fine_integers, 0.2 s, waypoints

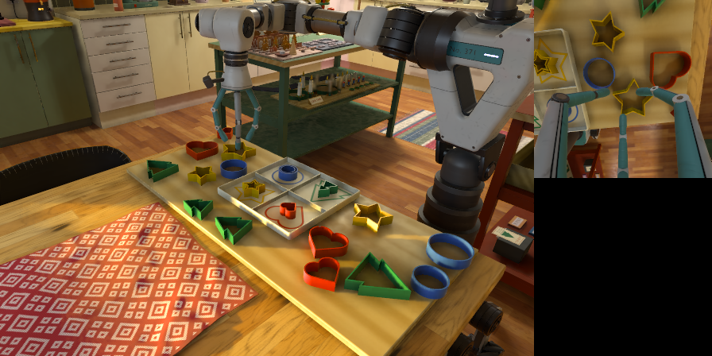R 446 -411 75, 2 0 -100, -49 -87 -1, 58, tips 0 -36 199, 31 18 200, -31 18 199. Base. Camera 946 400 503, -52 -70 -50, -80 59 1
44561,-41100,7517,-30369,7916,-326,5827,0,-3562,19920,3063,1770,19966,-3083,1782,19899,0,0,0

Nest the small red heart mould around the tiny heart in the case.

41961,-47905,7571,-29400,11205,-210,5812,0,-3567,19916,3106,1763,19959,-3061,1784,19894,-5,4,-2
